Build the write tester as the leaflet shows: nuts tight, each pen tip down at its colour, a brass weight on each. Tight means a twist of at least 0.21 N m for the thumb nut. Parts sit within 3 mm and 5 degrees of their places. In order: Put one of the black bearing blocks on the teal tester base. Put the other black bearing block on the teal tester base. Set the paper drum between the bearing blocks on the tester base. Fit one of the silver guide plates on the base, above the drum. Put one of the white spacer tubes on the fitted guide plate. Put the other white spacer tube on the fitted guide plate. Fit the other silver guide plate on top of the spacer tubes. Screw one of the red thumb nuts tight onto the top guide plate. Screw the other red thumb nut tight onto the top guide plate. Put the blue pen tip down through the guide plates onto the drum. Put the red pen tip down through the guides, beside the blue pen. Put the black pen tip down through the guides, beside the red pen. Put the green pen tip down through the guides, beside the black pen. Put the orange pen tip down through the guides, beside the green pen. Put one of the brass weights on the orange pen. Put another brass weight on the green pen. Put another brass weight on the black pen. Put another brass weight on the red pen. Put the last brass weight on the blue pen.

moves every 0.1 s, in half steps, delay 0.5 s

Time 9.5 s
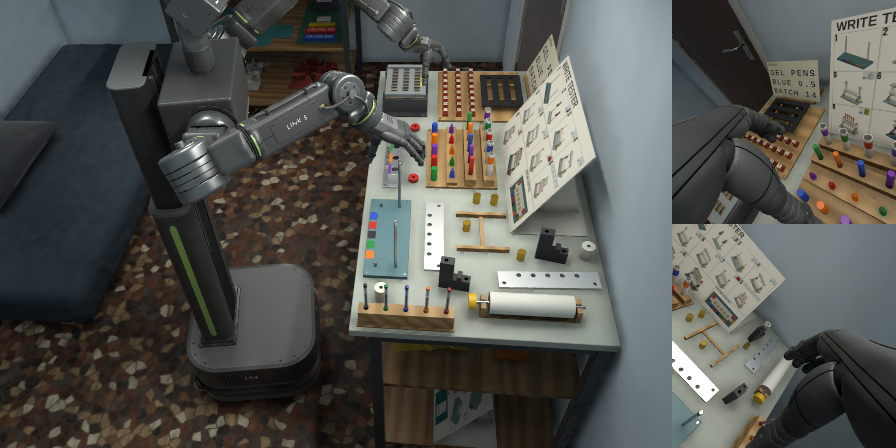C546 R509693487500600500600500505081t513490603i518589604m503590605r489590602l476588586e421660447 L544721603520596482434500425081t513511603i520411604m505410605r492467556l482467550e464660643

B535449443
B535447442
B534448443
B533451446
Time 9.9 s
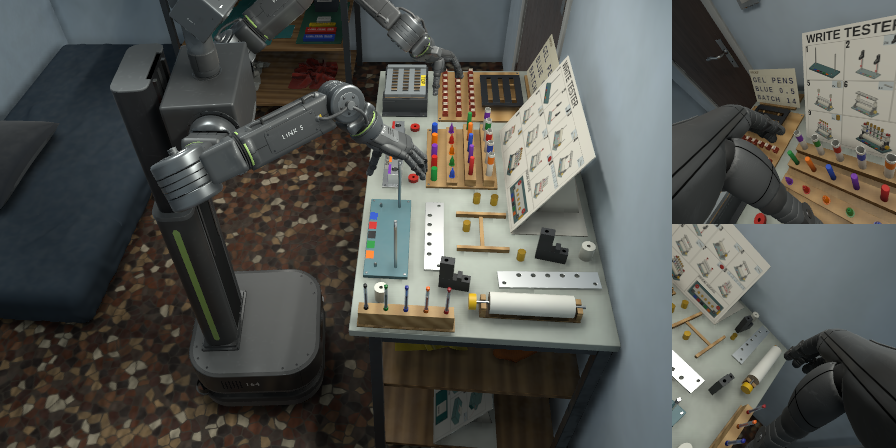C546 R509692473500600500600500498081t513490603i518589604m503590605r489590602l476588586e420660437 L552721586519596480429500430081t513511603i520411604m505410605r492467556l482467550e475661629

B530456452
B525464460
B519473469
L497498511 B512483480
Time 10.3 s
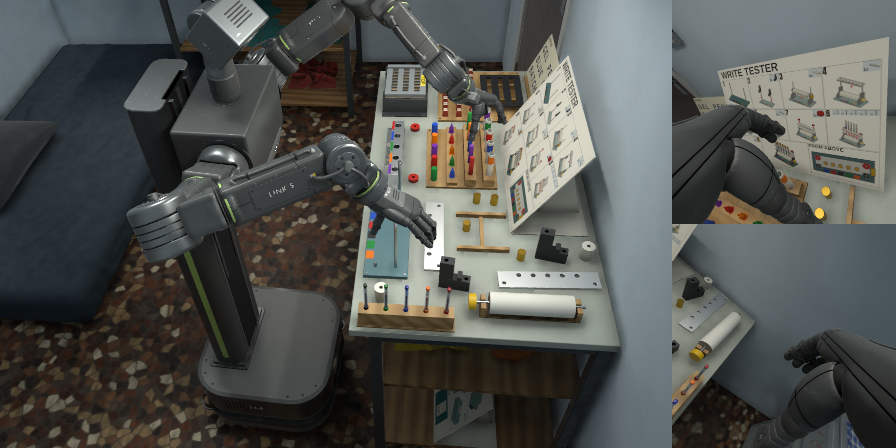C546 R508693431500600500598500482081t513490603i518589604m503590605r489590602l476588586e413660412 L569721535515596478418500442081t513511603i520411604m505410605r492467556l482467550e500660592

B505493492
hold
hold
hold
